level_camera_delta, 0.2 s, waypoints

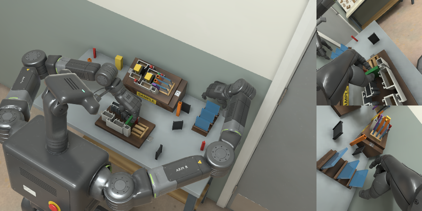R 316 1187 984, 17 94 29, -86 0 50, 50, tips 15 2 125, 15 90 125, 6 43 74, -10 40 66, -22 39 60. L -33 1212 893, 5 100 -2, -88 5 47, 0, tips 15 -36 123, 16 -55 125, 7 -45 63, -10 -43 56, -22 -42 51. Base. Camera 1277, 5 78 62, 100 -7 0

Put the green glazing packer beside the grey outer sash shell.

R500515500500500500494t500504500i500494500m500500499r500500500l500500500 L499500500500500500501t500501500i500499500m500500500r500501500l500500500 B500500500
